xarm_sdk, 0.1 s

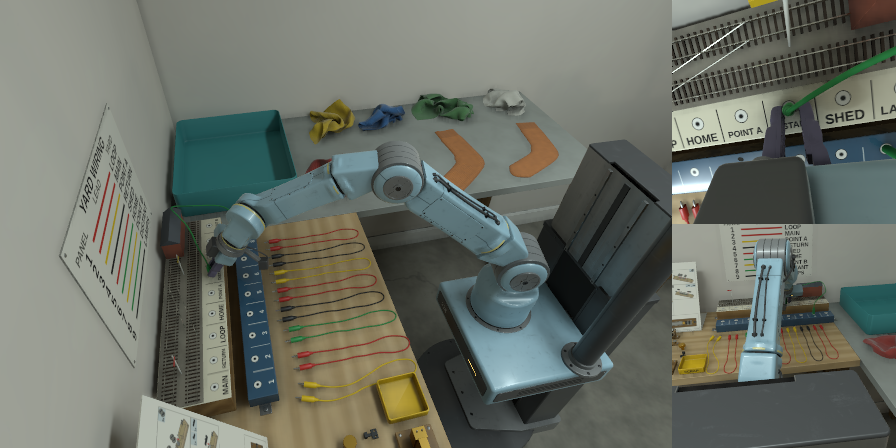R 771 -138 79, 57 -1 -82, 2 -100 3, 17. Base. Camera 620 565 865, -15 -71 -69, -98 20 0
arm.set_servo_cartesian([771.2, -137.8, 79.4, 177.9, -34.4, 2.4])
arm.set_gripper_position(206)
base.move(0.0, 0.0, 0.0)

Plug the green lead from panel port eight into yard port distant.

arm.set_servo_cartesian([767.3, -136.5, 85.4, 177.9, -34.4, 2.4])
arm.set_gripper_position(298)
